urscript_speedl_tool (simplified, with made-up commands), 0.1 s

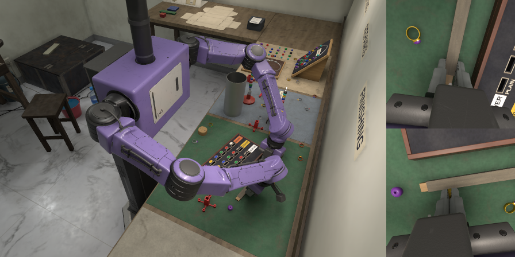R 220 900 548, -19 96 18, 65 -1 76, 5. L 306 914 678, -17 97 -20, -75 0 66, 19. Base. Camera 930, -1 70 71, 100 1 0

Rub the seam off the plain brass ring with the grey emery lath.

right: speedl(in_tool([-0.014, 0.214, -0.003, 0.01, 0.10, 0.03]), a=5)
right: rq_move(255)
left: speedl(in_tool([0.000, 0.000, 0.000, 0.00, 0.00, 0.00]), a=5)
left: rq_move(255)
set_base([0.000, 0.000, 0.00])
